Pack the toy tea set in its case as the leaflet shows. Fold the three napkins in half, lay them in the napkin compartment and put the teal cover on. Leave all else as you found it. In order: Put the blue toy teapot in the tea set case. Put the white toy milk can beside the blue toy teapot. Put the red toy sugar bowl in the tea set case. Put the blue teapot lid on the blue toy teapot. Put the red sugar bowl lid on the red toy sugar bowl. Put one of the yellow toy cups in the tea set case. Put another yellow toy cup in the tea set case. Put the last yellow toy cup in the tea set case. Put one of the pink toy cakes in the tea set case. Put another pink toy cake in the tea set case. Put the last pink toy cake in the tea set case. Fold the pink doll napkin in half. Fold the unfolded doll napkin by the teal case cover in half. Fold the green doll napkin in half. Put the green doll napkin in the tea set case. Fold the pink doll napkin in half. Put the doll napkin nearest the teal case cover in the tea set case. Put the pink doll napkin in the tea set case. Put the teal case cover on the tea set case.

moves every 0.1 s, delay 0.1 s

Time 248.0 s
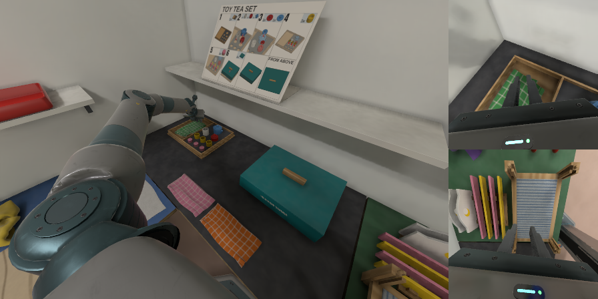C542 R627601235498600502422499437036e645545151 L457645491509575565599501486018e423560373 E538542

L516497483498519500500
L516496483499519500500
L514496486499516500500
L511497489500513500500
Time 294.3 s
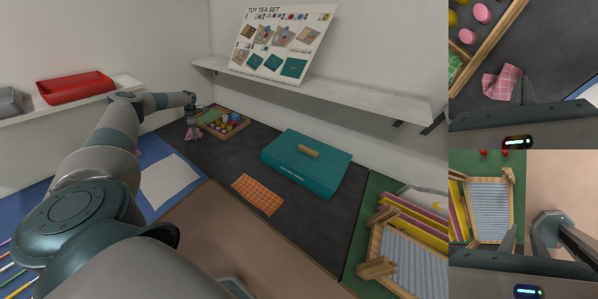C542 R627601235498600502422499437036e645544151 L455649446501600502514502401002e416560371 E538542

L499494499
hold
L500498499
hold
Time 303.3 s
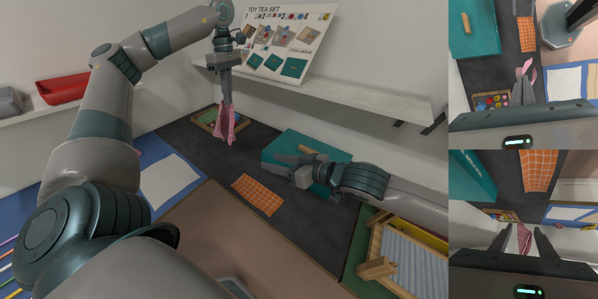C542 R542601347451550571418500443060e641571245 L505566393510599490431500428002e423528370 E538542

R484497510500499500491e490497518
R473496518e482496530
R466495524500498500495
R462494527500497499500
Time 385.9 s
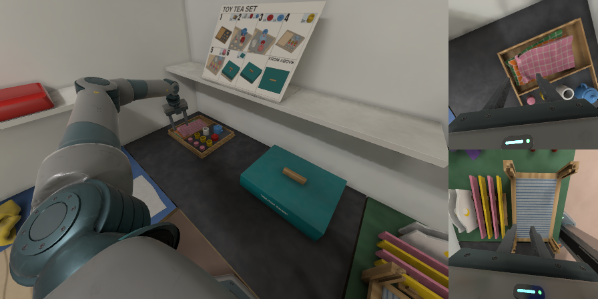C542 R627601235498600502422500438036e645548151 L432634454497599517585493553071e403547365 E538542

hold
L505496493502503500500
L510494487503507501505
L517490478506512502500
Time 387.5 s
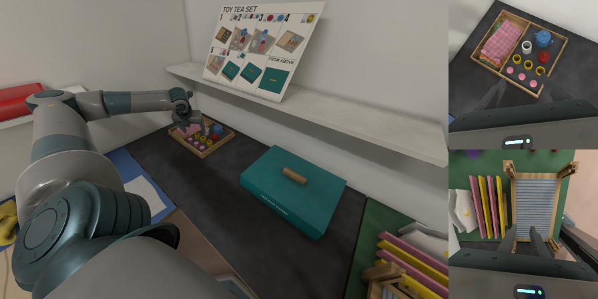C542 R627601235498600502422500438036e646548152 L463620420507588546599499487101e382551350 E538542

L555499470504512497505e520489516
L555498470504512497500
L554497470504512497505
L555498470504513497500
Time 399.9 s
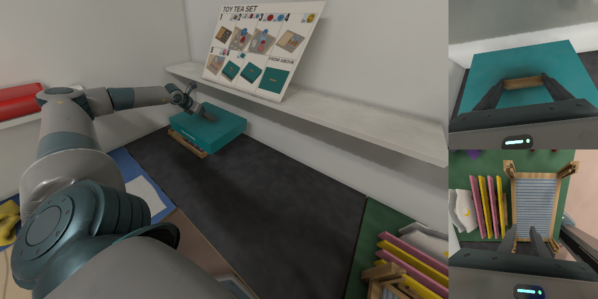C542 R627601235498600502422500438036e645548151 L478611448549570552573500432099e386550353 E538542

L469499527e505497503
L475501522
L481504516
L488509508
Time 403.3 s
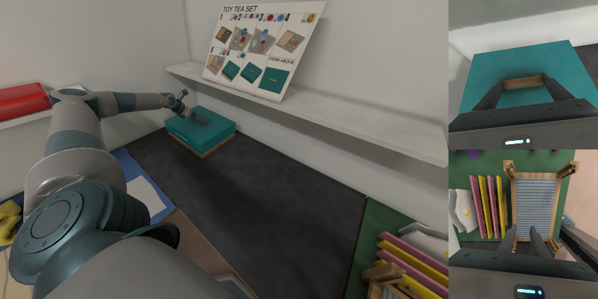C542 R627601235498600502422500438036e645548151 L464625461549570552573500431099e389552356 E538542

hold
hold
hold
L500498499
L500499499
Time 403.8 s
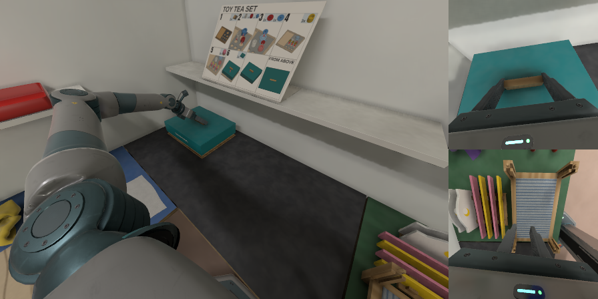C542 R627601235498600502422500438036e645548151 L464626461549570552573500431099e390552356 E538542

L500501498
L500502498
L500503498
L500503499
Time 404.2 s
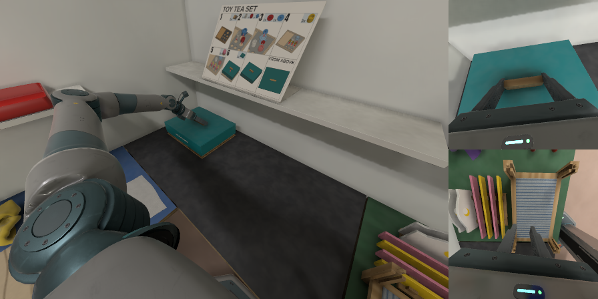C542 R627601235498600502422500438036e645548151 L464627461549570552573500431099e390552356 E538542

L500503499
L500502498
L500501498
L500501498
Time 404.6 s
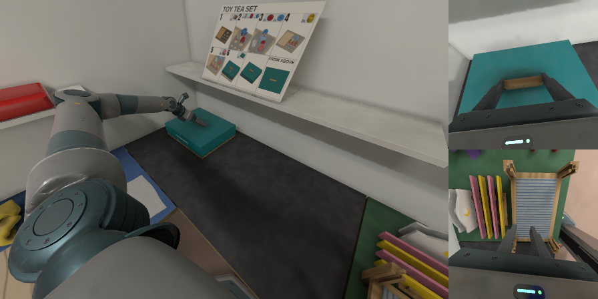C542 R627601235498600502422500438036e645548151 L464629461549570552573500431099e390553357 E538542

L500501499
L500500499
L500499499
L499500498
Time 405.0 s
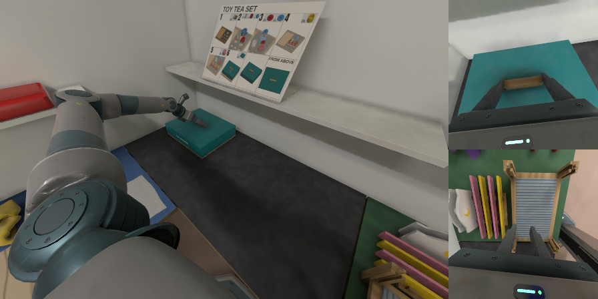C542 R627601235498600502422500438036e645548151 L465630461549570552573500431099e391553357 E538542

hold
hold
hold
L499498499500500500508
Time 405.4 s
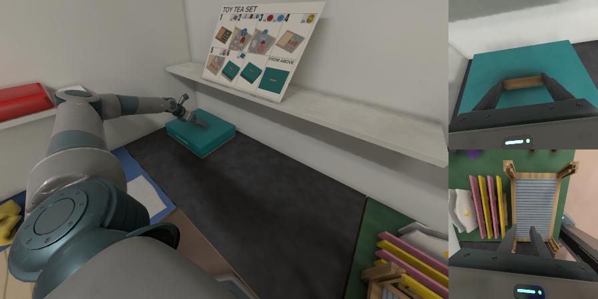C542 R627601235498600502422500438036e645548152 L464630461549570552573500431099e391553357 E538542

L500498499500500500512
hold
L500498499500500500512
hold
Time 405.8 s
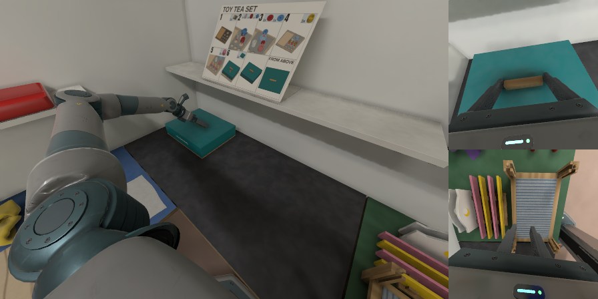C542 R627601235498600502422500438036e645548152 L464630461549570552573500431123e391553357 E538542

hold
hold
L499496497
L498493496
L496488494
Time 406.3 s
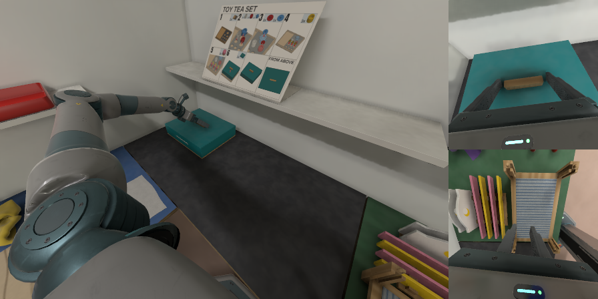C542 R627601235498600502422500438036e645548152 L464630461549570552573500431123e390553357 E538542

L494485493
L493482492
L493482490500500500497
L492479482499499501500
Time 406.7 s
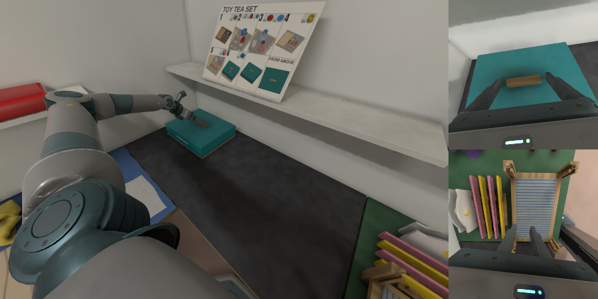C542 R627601235498600502422500438036e645548152 L462625459549570552573500431122e387553354 E538542

L490478473497498502496
L489475467497498503500
L488475465496498503496
L489474464496498503500
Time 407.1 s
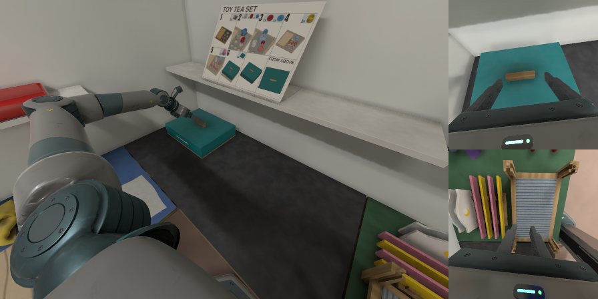C542 R627601235498600502422500438036e645548152 L458617450546573551574500433112e380554348 E538542

L489475464495497503497
L489476463495497504500
L490478462495497504495e487510482
L492482459495497504500e487512482
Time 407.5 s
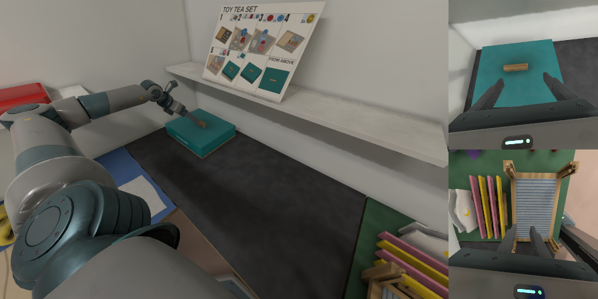C542 R627601235498600502422500438036e646548152 L454608437540577549577500436104e372556340 E538542

L494487457495497503496
L495490455495497503500
L496491455494497503496
L496491455494497504500
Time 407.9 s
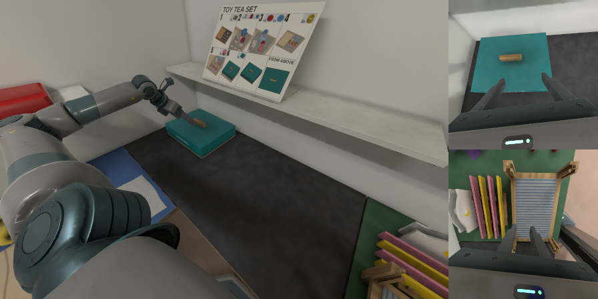C542 R627601235498600502422500438036e646548152 L451604422535581546580500439096e367560333 E538542

L496491455494498504496
L496491454494497504500e493507489
L496491455495497503497e496508491
L497492462495497503500
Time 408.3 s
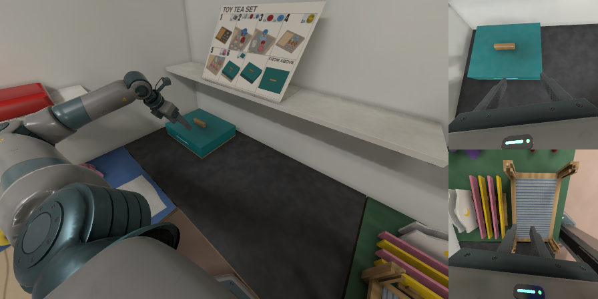C542 R627601235498600502422500438036e646548152 L450600406529586542582500443089e364563328 E538542

L497494471
L499497483
L499499491498500501500
L500499497
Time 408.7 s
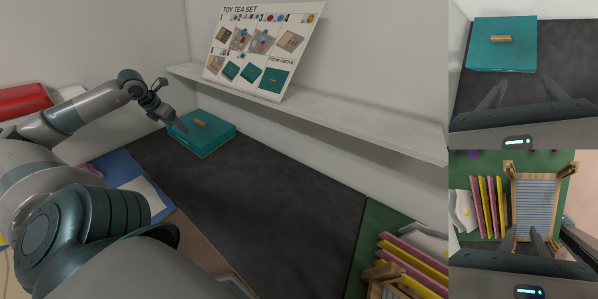C542 R627601236498600502422500438036e646548152 L449599397527588540583500445089e363565326 E538542

hold
hold
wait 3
L500500499
hold
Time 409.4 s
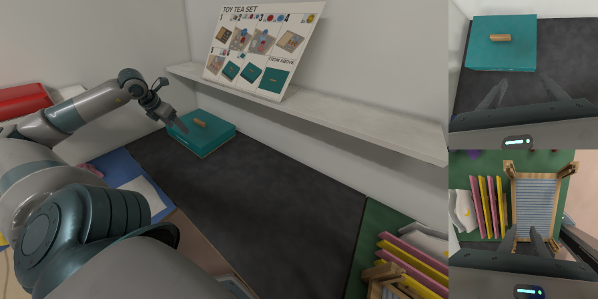C542 R627601235498600502422500438036e646548152 L449599397526588539583500445089e363565326 E538542

hold
hold
hold
hold
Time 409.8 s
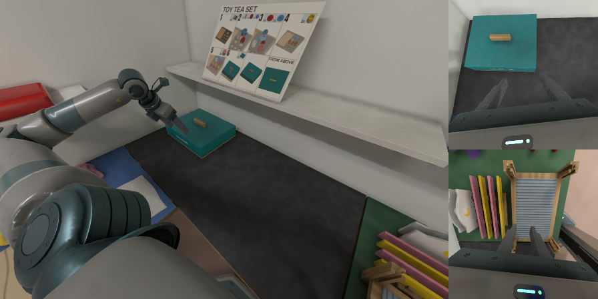C542 R627601235498600502422500438036e646548152 L449599397526588539583500445089e363565326 E538542

hold
hold
hold
hold
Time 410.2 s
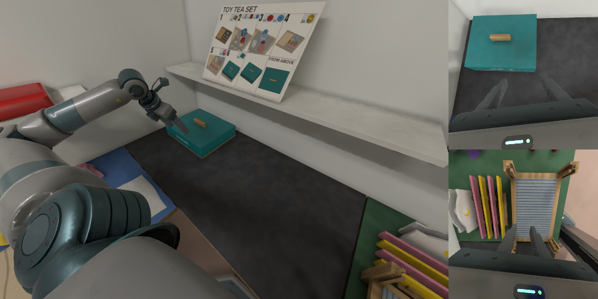C542 R627601235498600502422500438036e646548152 L449599397526588539583500445089e363565326 E538542

done
